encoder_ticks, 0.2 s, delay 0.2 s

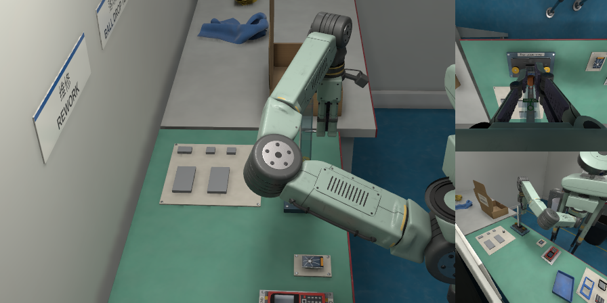R joints 17 108 67 103 66 107 65, 360 -419 188, 0 0 -100, 22 98 0, 12. Torso joints 571. Base. Camera 716 845 1059, -8 -81 -58, -99 13 -4
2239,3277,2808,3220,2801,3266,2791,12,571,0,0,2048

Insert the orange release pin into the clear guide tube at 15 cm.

2234,3275,2811,3208,2808,3270,2809,9,571,0,0,2048
